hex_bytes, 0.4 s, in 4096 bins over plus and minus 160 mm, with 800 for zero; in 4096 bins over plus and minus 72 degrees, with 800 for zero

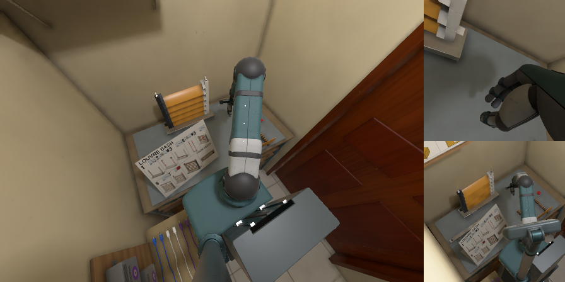R 130 778 691, 3 95 -31, 1 31 95, 17, tips 15 31 125, 23 63 126, 7 63 126. Base. Camera 1695, 0 86 51, 100 0 0

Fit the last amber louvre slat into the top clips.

7FB8027F6800800800D2D8008008008008008008008008005BE7F085B
